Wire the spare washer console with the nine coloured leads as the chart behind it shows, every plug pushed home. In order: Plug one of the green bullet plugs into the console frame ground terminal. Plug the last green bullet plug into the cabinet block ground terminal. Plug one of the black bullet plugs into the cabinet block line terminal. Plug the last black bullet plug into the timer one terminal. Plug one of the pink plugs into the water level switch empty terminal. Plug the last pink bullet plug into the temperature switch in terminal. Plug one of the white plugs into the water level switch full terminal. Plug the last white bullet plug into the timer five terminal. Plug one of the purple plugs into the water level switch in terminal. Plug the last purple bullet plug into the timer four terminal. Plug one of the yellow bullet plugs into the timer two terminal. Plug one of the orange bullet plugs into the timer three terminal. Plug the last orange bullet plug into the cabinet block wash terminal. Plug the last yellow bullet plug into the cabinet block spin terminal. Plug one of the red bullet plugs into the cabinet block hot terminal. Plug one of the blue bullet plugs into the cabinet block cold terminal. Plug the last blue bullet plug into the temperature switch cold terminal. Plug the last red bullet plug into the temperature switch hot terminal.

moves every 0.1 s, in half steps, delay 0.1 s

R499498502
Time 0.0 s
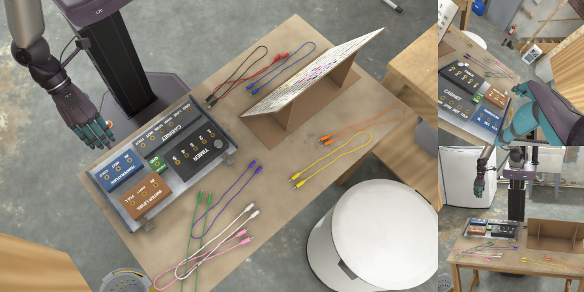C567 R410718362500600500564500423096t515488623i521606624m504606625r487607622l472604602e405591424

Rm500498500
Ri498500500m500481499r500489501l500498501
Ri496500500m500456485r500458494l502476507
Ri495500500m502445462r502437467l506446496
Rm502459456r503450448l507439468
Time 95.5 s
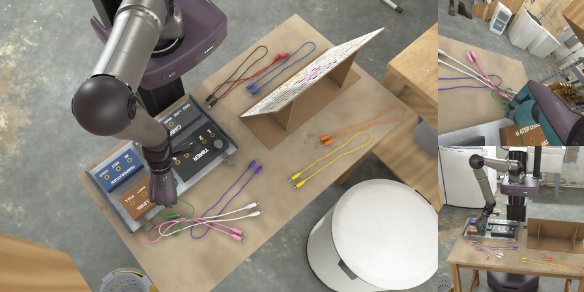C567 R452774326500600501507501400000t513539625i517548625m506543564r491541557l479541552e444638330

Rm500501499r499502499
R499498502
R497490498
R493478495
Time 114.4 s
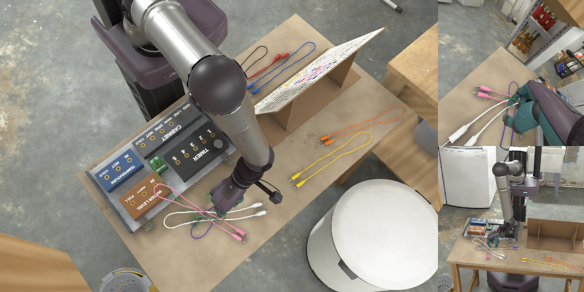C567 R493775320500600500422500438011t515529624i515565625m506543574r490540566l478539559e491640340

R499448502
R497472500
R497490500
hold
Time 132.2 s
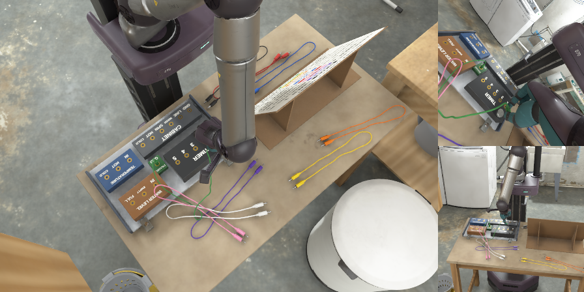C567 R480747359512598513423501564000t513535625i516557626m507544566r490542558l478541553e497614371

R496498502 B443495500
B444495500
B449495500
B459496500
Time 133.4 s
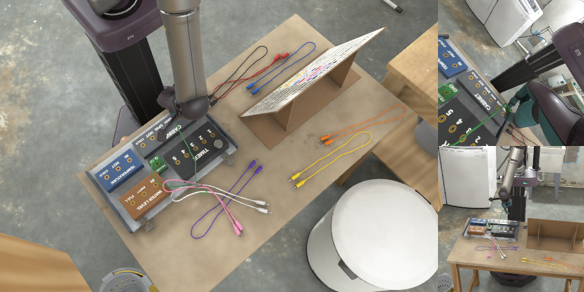C567 R456747384512599512423501564000t513535625i516557626m507544566r490542558l478541553e472615397

hold
hold
hold
R499498502500500497500
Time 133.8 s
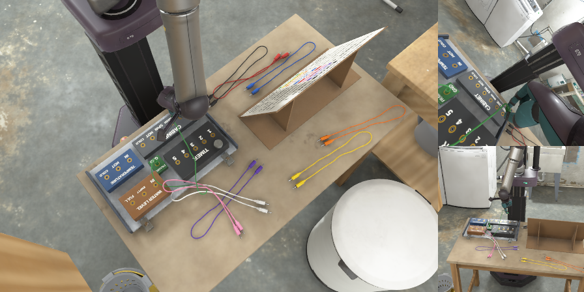C567 R456747384512599512423501564000t513535625i516557626m507544566r490542558l478541553e472614397

R503500502495500489500
R510500503491500481500
R515500503486498471500
R517500504481498464500
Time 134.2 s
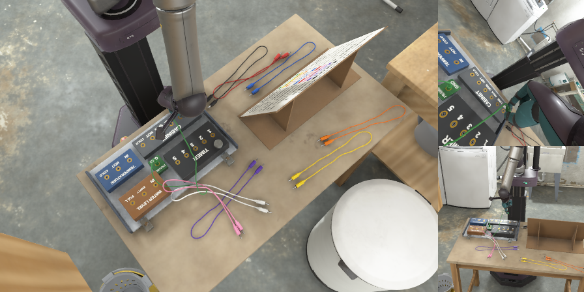C567 R457747384518598509423508564000t513535625i516557626m507544566r490542558l478541553e470613397

R515502503476498461500
R517502504472498460500t501510497i502489497
R518502503469500461500t501512496i502488496
R518502503467500464500t501513496i502487496m500500498r500500499l500500499
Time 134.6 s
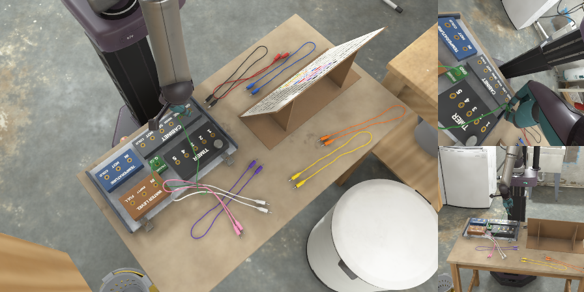C567 R461748384540592497427534560000t513535625i516557627m507544566r490542558l478541553e462607397

R518504503463500469500t502515496i502486495m500501498r500500498
R518504503461500472500t503516495i503485494m500501498l500501499
R515504503459502478500t504517495i503484494r500501499l500501499
R513504502457504484500m500500499r500501499
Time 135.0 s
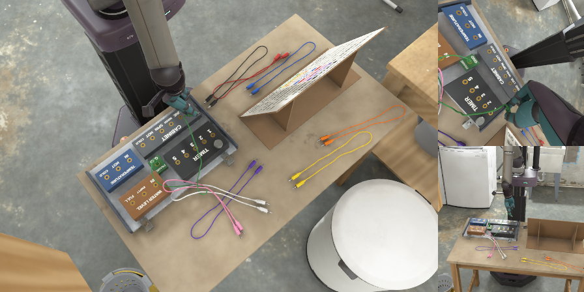C567 R466748383556580478436558550000t512535625i517556626m507545564r490542557l478542552e452603394

R509504504454506492500
R507504507454506499500
R505502511454508509500e572528509
R500502514457508516500e610528541
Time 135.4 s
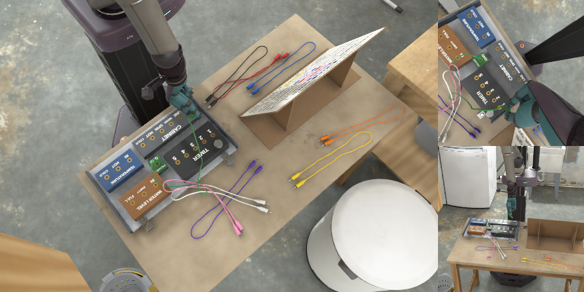C567 R468749383558570457439571535000t512535625i517556626m507545563r490543556l478542551e448605388

R497502518460508525500e633526575
R492502521465506532500e634526598
R491500523472506539500e624522615
R487500525477504543500
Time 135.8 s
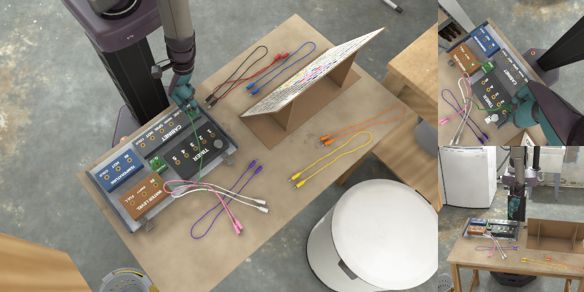C567 R467749385546566440430568522000t512535625i517556626m507545563r490543556l478542551e467610397

R488502528485504546500
R488502531489502546500
R489502534496500547500t505517494
R488502538501498547500
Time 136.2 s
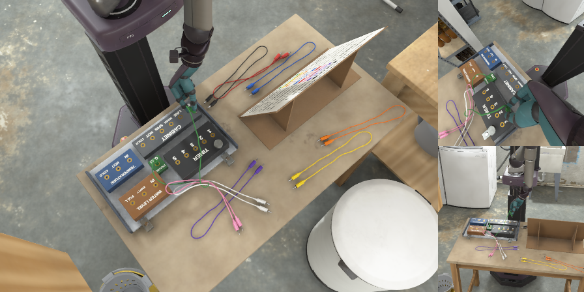C567 R465749389527569433415549517000t512535625i517556626m507545563r490543556l478542551e482614414

R487502540505496548500t505516495i501486495
R488504541508494547500t505517494i502484494
R490504542511492547500
R492508543513488544500t504515495i502486495
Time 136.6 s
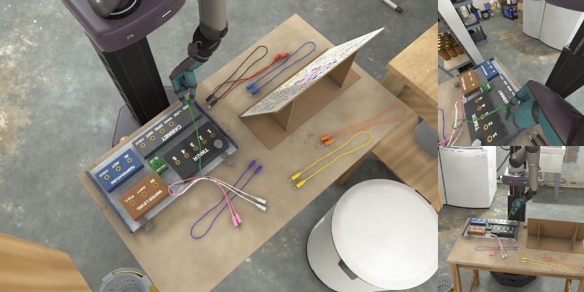C567 R462750396509576436404524515000t513535625i516556626m507545563r490543556l478542551e486619414

R494528540513488536500t504514496i502487496
R496550534511488525500t503510498i501491498
R497570522508492516500i501491497m500500501r500499501l501499501
R496576512m500499502r500499502
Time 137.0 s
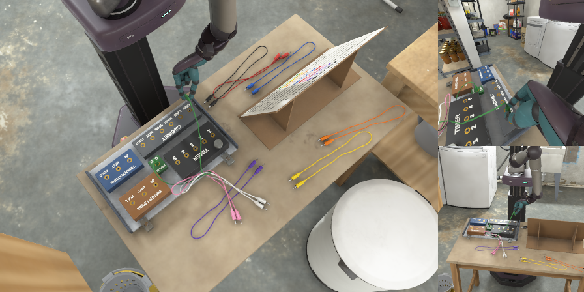C567 R461756403497581442400503509001t514535625i516557627m507545563r490543556l478542551e492628412

R497570505l501499502
R497556500
R497534500m500500501
R497516500
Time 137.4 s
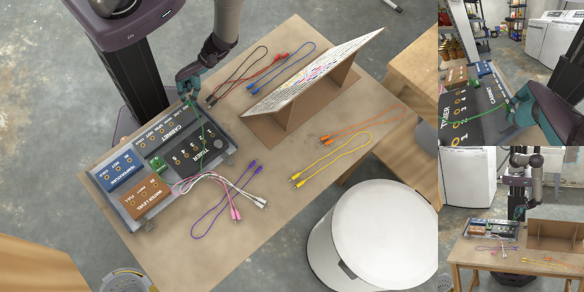C567 R461767404496582443400500508001t514535626i516557626m507544565r490542558l478541553e498641413

hold
hold
hold
hold
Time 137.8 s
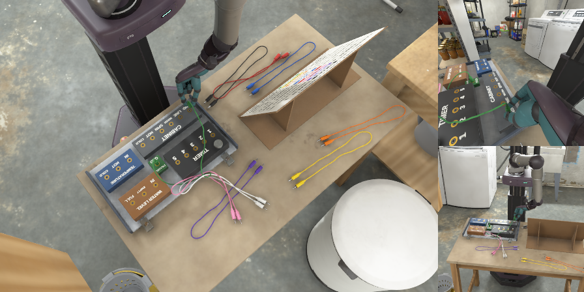C567 R461768404496582443400501508001t514535626i516557626m507544566r490542558l478541553e498643413

hold
R496500499
hold
Rt501510497
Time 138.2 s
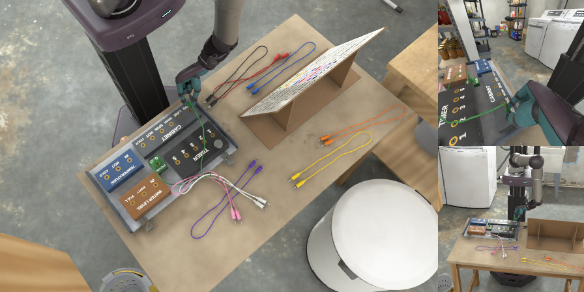C567 R461768404496582443400501508001t514535626i516557626m507544566r490542558l478541553e498643413

hold
hold
R494508501497502500500
R493516503494502501500
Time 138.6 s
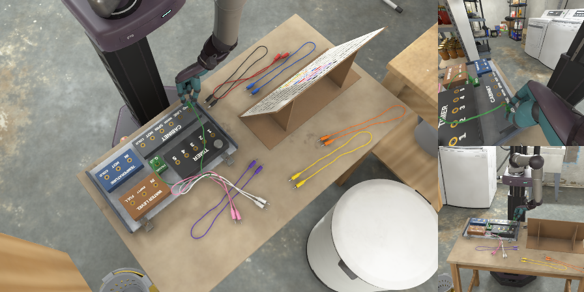C567 R461769403496582443400501508001t513535625i516557626m507544566r490542558l478541553e498643412

R494518501
R497514500
R497508500
R497508500t501511497i502489497
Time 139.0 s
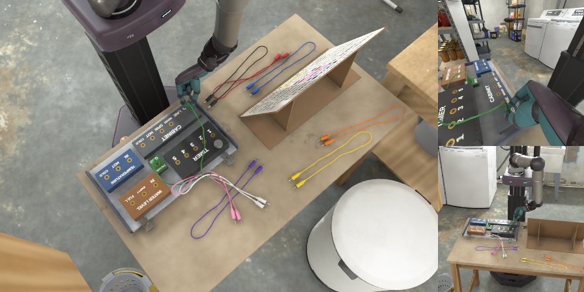C567 R460771404495581441400500509000t514535625i516557626m507544566r490542558l478541553e500647414

Rt500512496i502488496m500500499l500500499
Rt499514495i502486495m500500498r500501499l500501499
Rt499512496i502488496
Rt499513496i502487496m500501498r500501498l500501499
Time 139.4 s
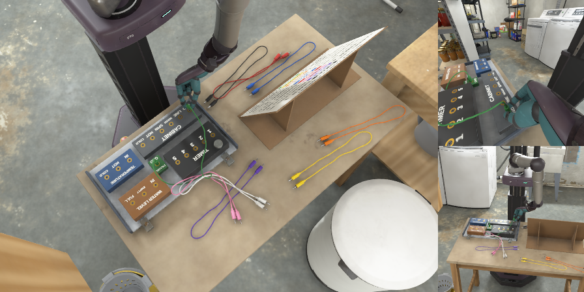C567 R460772403495581441400500509000t515535625i516557626m507544564r490543558l478541552e500647414

Rt499515496i502485495
Rt499516495i503484494
Rt499518494i503482493
hold
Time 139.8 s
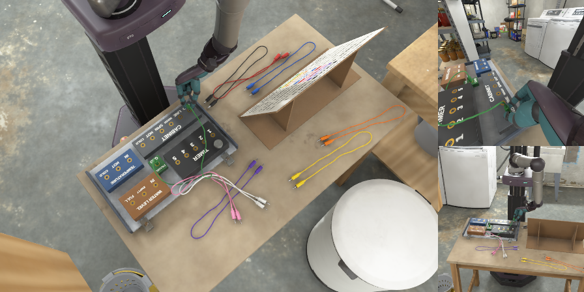C567 R460771403495581441400500509001t515535625i516556626m507545563r490543556l478542551e500647414

hold
R499506502
R499508502
hold
hold
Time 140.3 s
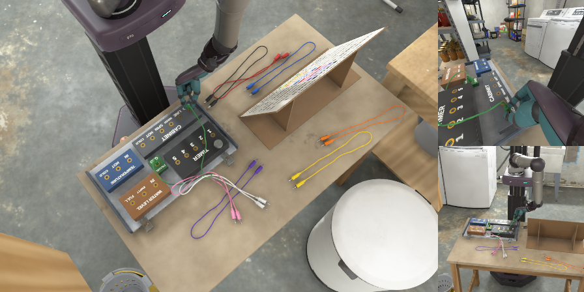C567 R460772403495580441400500509000t515535625i516556626m507545563r490543556l478542551e500648414

hold
R499498502
R497492500
R497492500
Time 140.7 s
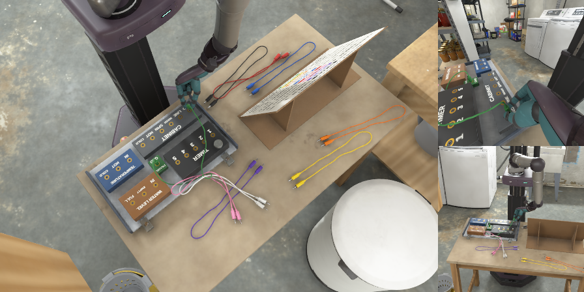C567 R460771404495581441400500509000t514535625i516556626m507545563r490543556l478542551e500648414

hold
Rt501513496i502487495l500500499
Rt503509498i502490497l501500500
Rm500499501r500499501l501499501
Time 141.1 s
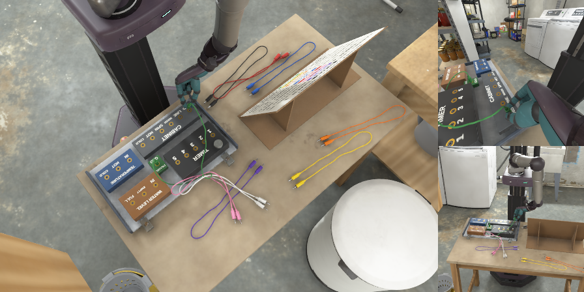C567 R460771404495581441400500509000t510536625i516556626m507545563r490543556l478542551e500646413

Rt505510497m500499502
Ri501491497
hold
hold
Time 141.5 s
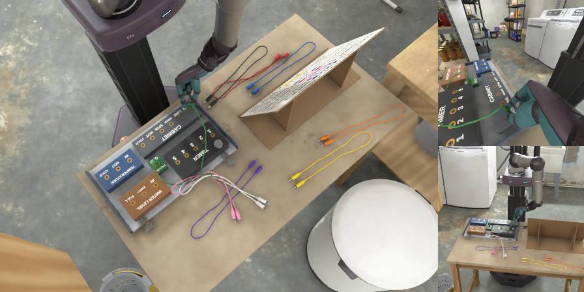C567 R460771404495581441400500509000t511535625i516557627m507544565r490542557l478541552e500646413

hold
hold
R497498500
R499496502t503509498m500500501r500500501l500500501
R500496503
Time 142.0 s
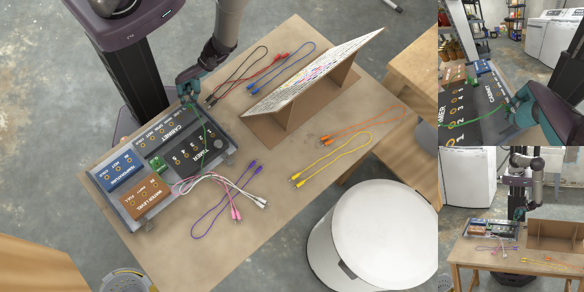C567 R460771404495581441400500509000t512535625i516557626m507544565r490542557l478541552e500646413

R502498504r500500501
R500504503
R499508502m500500501
R497508500r500500501l501500501
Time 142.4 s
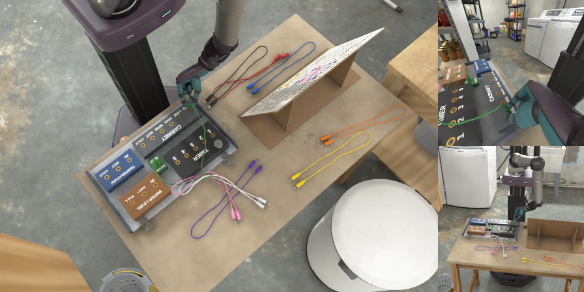C567 R461771404495581441400500509001t512535625i516557626m507544566r490542558l478541553e500646414

R497506500
R497504500
hold
Rt502512497i502490497m500500499r500500499
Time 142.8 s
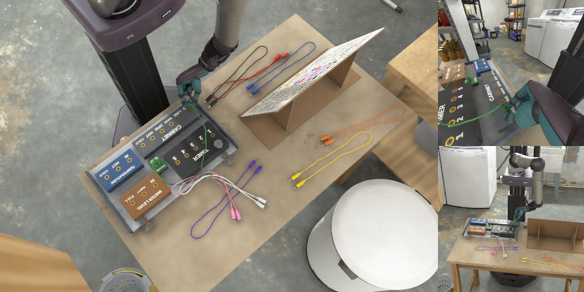C567 R461771404495581441400500509001t513535625i516556626m507544567r490542559l479541554e500647414

Rt502513496i502489496l500500499
Rt502514496i502487496m500500498r500500498l500500498
Rt502515496i502486495m500500498r500501498
Rt501515495i502485494m500501498r500501498l500501498
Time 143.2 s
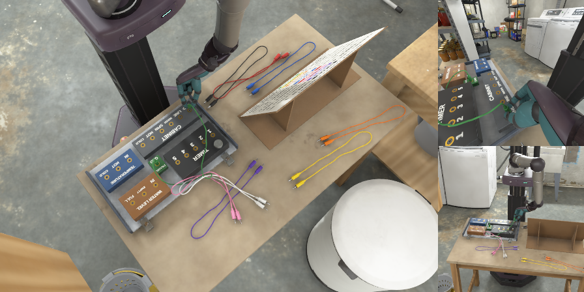C567 R461772404495581441400500509000t514535625i517557627m507544565r490542558l478541552e500647414

Rm500501498
R497498500
R497494500
R494490501
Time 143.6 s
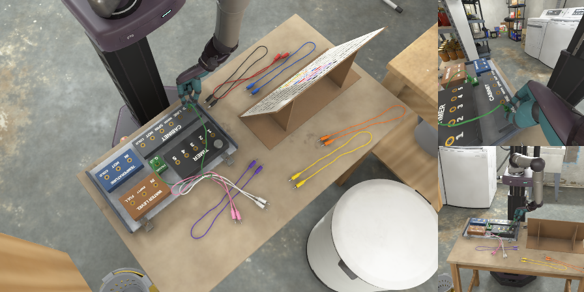C567 R461771404495581441400500509001t513535625i516556626m507545563r490543556l478542551e500647414

R492492501t503512497i502489497r499500499
R489498502t503509498i501492498m500499501r499500500l500500501
R492504501m500499502r500499501l501499502
R494508501m500499503r500499502
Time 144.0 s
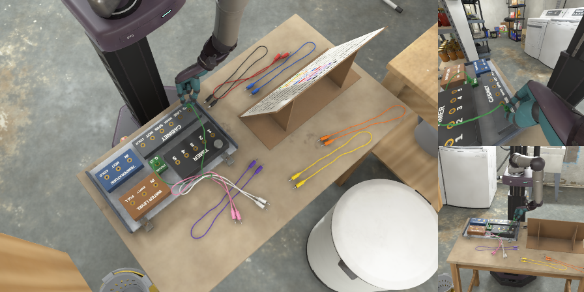C567 R460771404495581441400500509001t513535625i516557627m507545563r490543556l478542551e500646414

R497508500r500499502
hold
Rt501510497i502490497l500500501
Ri502489496
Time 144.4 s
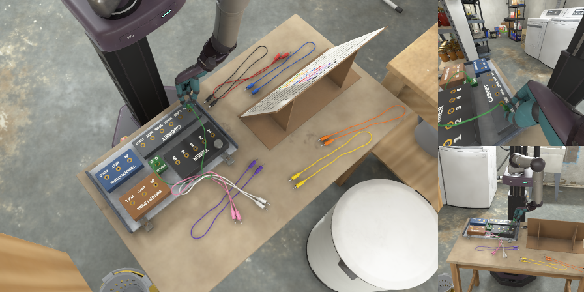C567 R460772404495581441400500509000t514535625i516557627m507544566r490542559l479541553e500648414

R497502500t500512497i502488496m500500499r500500499l500500499
Rt501513496i502487495m500500498r500501498
Rt501515495i502486495m500501498l500501498
Rt501516495i502485495m500501498r500501498
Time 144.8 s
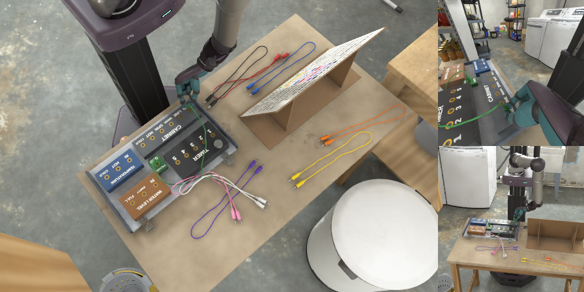C567 R460772404495581441400500509000t514535625i517556626m507544565r490542557l478541552e500648414

hold
hold
R497506500
R497508500
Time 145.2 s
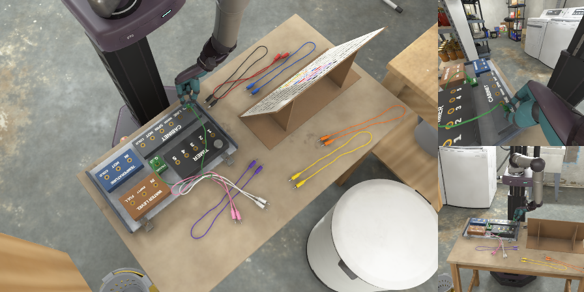C567 R460772404495581441400500509000t514535625i516556627m507545563r490543556l478542551e500648414

R497510500
hold
hold
R498504503
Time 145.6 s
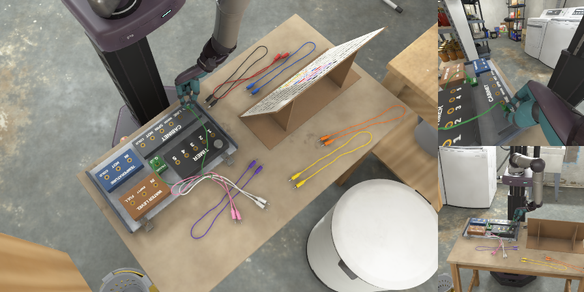C567 R460772404495580441400500509000t515535625i516556626m507545563r490543556l478542551e500648414

Rt499515495
hold
hold
R499504502t499517494i503483493
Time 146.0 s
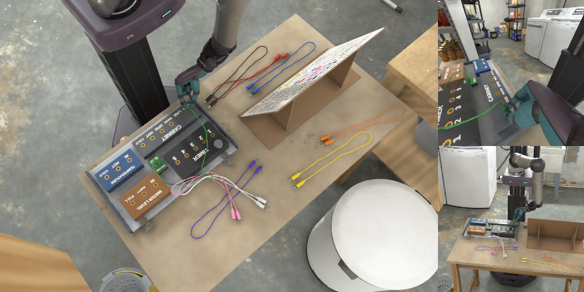C567 R460772404495580441400500509000t515535625i516556626m507545563r490543556l478542551e500649414

R500504503t499518494
R500506503
R500506503
R499508502
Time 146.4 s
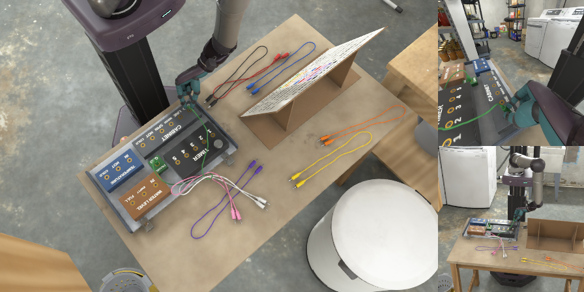C567 R460773404495580441400500509000t515535625i517555626m507545563r490543556l478542551e500649414

hold
hold
hold
R498506503
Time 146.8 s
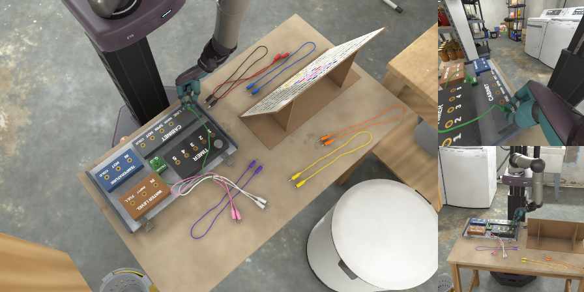C567 R460773404495580441400500509000t513535625i517555626m507545563r490543556l478542551e500649414

hold
hold
R499508502t502526490i503478490
R499510502t503531487i504474487
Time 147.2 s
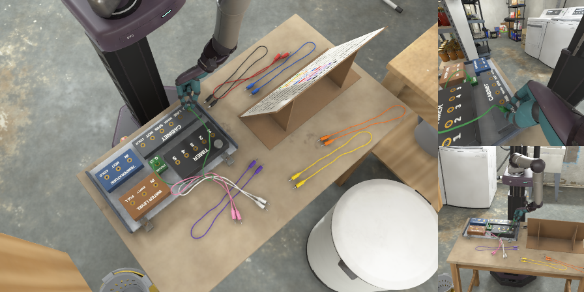C567 R460773404495581441400500509000t513540624i518549624m507545563r490543556l478542551e500649414

R498508499t506522490i503481490
R498506499t508523489i504479489
R497506500
R497506500t508522490
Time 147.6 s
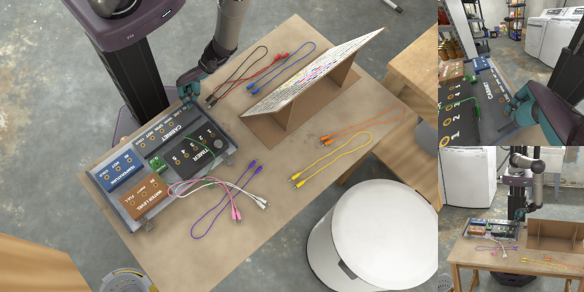C567 R460775404495581441400500509000t510544622i518548624m507545563r490543556l478542551e501651414

R497506500
R497506500
Rt507515494i502486493m500501497r500501498l500501498
Rt505506498i501495498
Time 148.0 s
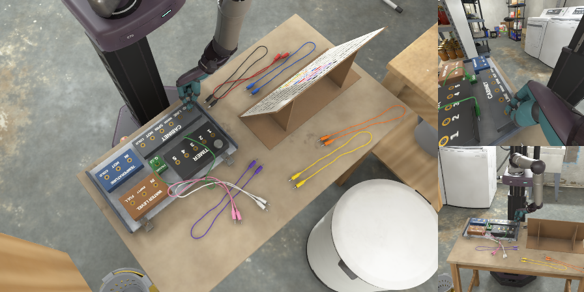C567 R460775404495581441400500509000t510544622i518548624m507545563r490543556l478542551e501651414

Rt504498500i500502501
Rm500499503r500499502l501499502
R498504496t504502498i501496498m500498505r500498504l501498503
Rt504512494i503486493m500498505l501498503
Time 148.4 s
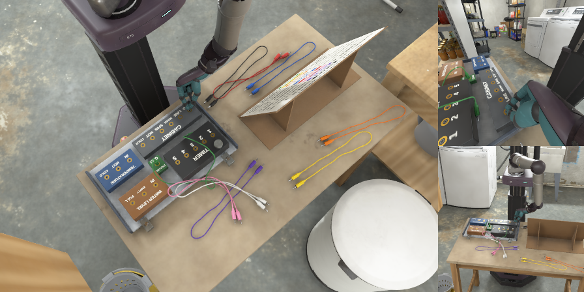C567 R460776405495581441400500509000t511542622i518551625m507545562r490543556l478542551e501652414

Rt505521490i504478488m500499502r500500501
Rt504518492i500483491m500501498r500501499l500501499
R496496502t503503499i498499500m500500497r500501497l500501498
R497494505t505498501i502503502m500500498r500500498
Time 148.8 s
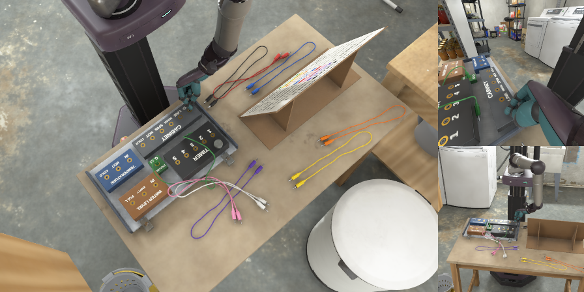C567 R460776404495581441400500509000t509552618i519541620m507545564r490543557l478541552e501652414

Rt505491503i501510504m500499503r500499502l501499502
Rt503482504i499518505m499500507r500498507l501499503
Rt502478504i498522505m499500508r500498506l500498505
Rt502480504i498521505m500500506r500499503l500499503
